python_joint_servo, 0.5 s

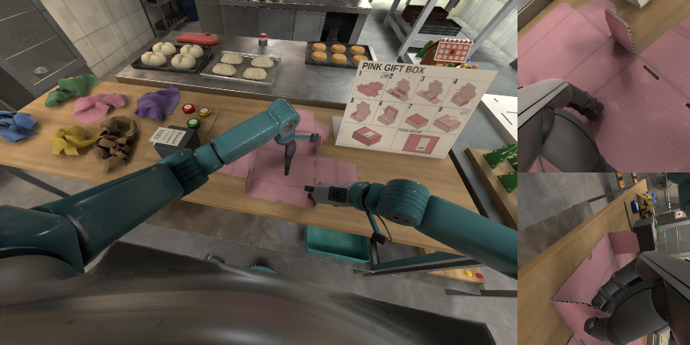R joints 43 56 -67 130 43 -46 -27, 391 -122 63, 50 -1 -87, 1 100 0, 14, tips 16 32 125, 21 61 126, 4 61 125. L joints 56 1 -54 70 33 -87 50, 511 -19 38, -38 -11 -92, -93 6 37, 96, tips 15 12 123, 21 -106 124, 4 -102 124. Torso joints 348. Base. Camera 122 14 541, 54 11 -83, 19 -98 0
right.servo_j([0.755, 0.973, -1.166, 2.267, 0.748, -0.798, -0.466])
right.gripper.move(0.014)
right.move_thumb(0.016, 0.032, 0.125)
right.move_index(0.021, 0.061, 0.126)
right.move_middle(0.004, 0.061, 0.125)
left.servo_j([0.973, 0.020, -0.934, 1.230, 0.576, -1.520, 0.871])
left.gripper.move(0.096)
left.move_thumb(0.015, 0.012, 0.123)
left.move_index(0.021, -0.106, 0.124)
left.move_middle(0.004, -0.102, 0.124)
torso.move(0.348)
base.move(0.000, 0.000, 0.000)

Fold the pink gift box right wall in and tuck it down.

right.servo_j([0.751, 0.969, -1.169, 2.256, 0.747, -0.790, -0.472])
right.gripper.move(0.000)
right.move_thumb(0.015, 0.042, 0.125)
right.move_index(0.021, 0.051, 0.126)
right.move_middle(0.004, 0.051, 0.126)
left.servo_j([0.964, 0.014, -0.935, 1.195, 0.588, -1.508, 0.858])
left.move_middle(0.005, -0.111, 0.125)
torso.move(0.347)
